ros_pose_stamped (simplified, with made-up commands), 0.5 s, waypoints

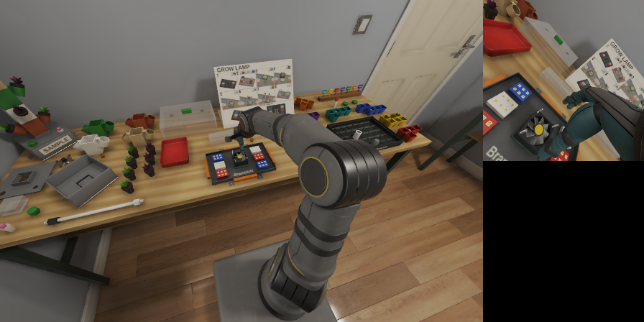R 531 4 112, 0 0 -100, 100 2 0, 80, tips 12 -7 104, 18 86 105, 3 86 106. Base. Camera 16 138 603, 65 -18 -74, -26 -96 0
pose: {position: {x: 0.5315, y: 0.0042, z: 0.1124}, orientation: {x: -0.702, y: -0.712, z: 0.001, w: 0.001}}
gripper: {position: 0.0799}
thumb: {thumb_x: 0.0122, thumb_y: -0.0068, thumb_z: 0.1043}
index: {index_x: 0.0177, index_y: 0.0857, index_z: 0.1053}
middle: {middle_x: 0.0031, middle_y: 0.0856, middle_z: 0.1055}
base: {forward: 0.0000, left: 0.0000, turn_left: 0.000}

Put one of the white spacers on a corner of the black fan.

pose: {position: {x: 0.5310, y: 0.0046, z: 0.1169}, orientation: {x: -0.703, y: -0.712, z: 0.001, w: 0.002}}
gripper: {position: 0.0733}
thumb: {thumb_x: 0.0132, thumb_y: -0.0084, thumb_z: 0.1038}
index: {index_x: 0.0157, index_y: 0.0872, index_z: 0.1048}
middle: {middle_x: 0.0036, middle_y: 0.0606, middle_z: 0.0980}
base: {forward: 0.0000, left: -0.0006, turn_left: 0.000}
